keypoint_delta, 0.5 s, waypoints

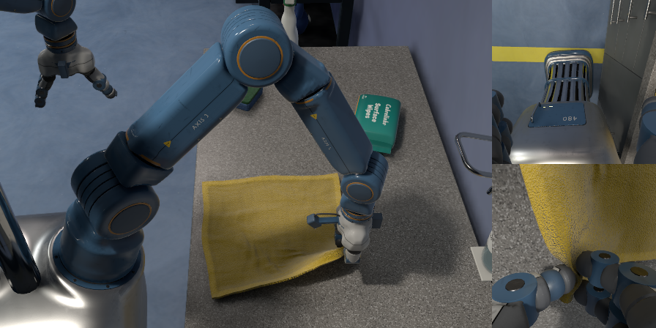R 196 957 722, 0 100 8, 1 -8 100, 0, tips 0 -10 112, 15 11 114, -15 11 114. L -364 776 985, 0 100 0, 100 0 10, 115, tips 0 72 116, 15 -71 117, -15 -71 117. Camera 1036, -1 71 71, 100 1 0

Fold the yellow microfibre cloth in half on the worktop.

R487448629504493443503502443t500502499i500499500m500497499 L500500501499501500499501500
